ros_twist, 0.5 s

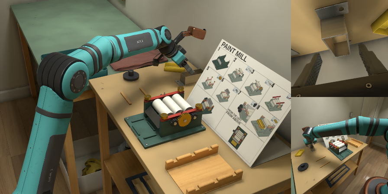R 792 596 76, 63 12 -76, -19 98 0, 70. Camera 280 -737 844, 20 81 -55, 97 -23 1

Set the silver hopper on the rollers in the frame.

twist: {linear: {x: 0.055, y: 0.009, z: -0.066}, angular: {x: 0.01, y: 0.00, z: 0.00}}
gripper: {position: 0.061}
